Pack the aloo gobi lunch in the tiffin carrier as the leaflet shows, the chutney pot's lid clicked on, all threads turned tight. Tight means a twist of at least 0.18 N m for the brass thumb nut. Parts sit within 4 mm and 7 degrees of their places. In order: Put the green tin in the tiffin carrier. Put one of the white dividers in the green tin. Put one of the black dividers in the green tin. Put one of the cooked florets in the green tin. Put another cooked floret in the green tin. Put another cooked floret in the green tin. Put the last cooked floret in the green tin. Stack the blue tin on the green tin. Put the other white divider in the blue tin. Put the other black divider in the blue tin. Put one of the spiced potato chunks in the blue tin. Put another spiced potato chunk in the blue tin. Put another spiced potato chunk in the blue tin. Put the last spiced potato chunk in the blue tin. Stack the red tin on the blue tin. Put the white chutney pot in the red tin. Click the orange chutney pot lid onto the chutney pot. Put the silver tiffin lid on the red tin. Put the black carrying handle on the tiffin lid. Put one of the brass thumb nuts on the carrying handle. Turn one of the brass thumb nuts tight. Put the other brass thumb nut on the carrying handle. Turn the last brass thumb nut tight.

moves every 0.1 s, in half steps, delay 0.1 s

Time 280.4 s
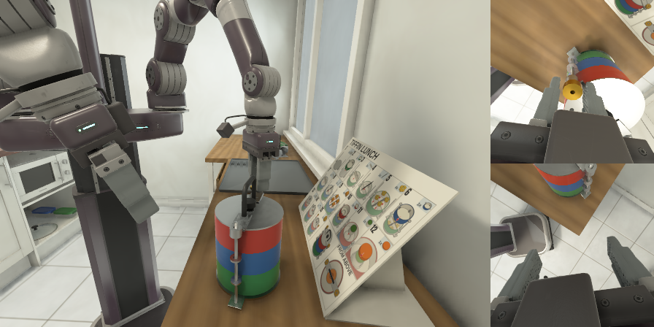C518 R461536318527593524564501423094e404440342 L508553371500600500547500412034e476440400

L498498501499398498500
L497498502499398498500
L497498502500396500500
L498498501500398500500
L498498501500420500500
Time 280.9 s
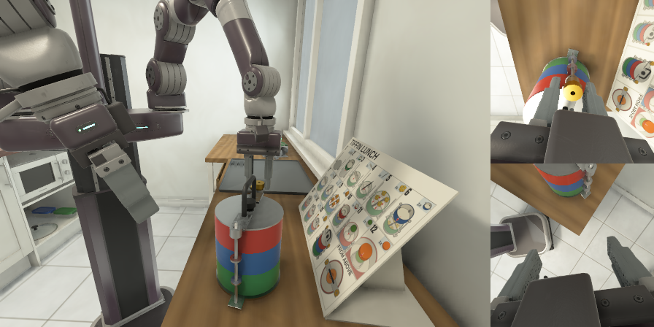C518 R461536318527593524564501423094e404440342 L508553372500600500599500490034e476440400

L498498501500462500500
hold
hold
L497498502499502498466
hold
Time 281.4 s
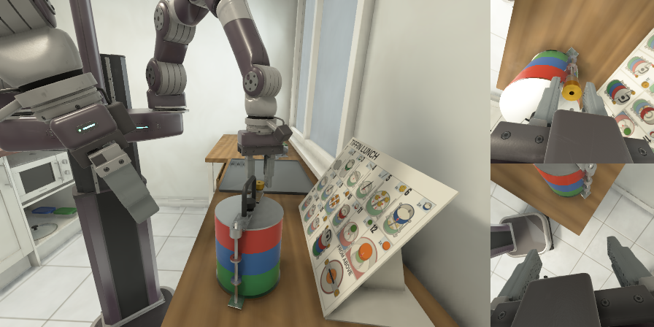C518 R461536318527593524564501423094e404440342 L508553371500600501596500526034e476440400

L497498499500500500500
L497498499
hold
hold
hold
L497498499500544500504
